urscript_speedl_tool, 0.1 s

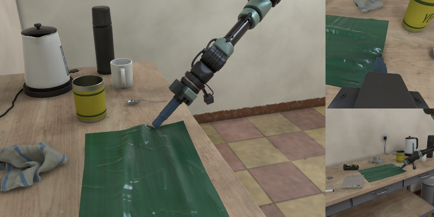R -22 473 828, -67 71 -24, -27 8 96, 0. Camera 490, 0 46 89, 100 1 0

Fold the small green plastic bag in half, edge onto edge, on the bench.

speedl(in_tool([0.071, 0.002, -0.019, 0.24, -0.02, 0.26]), a=5)
rq_move(210)
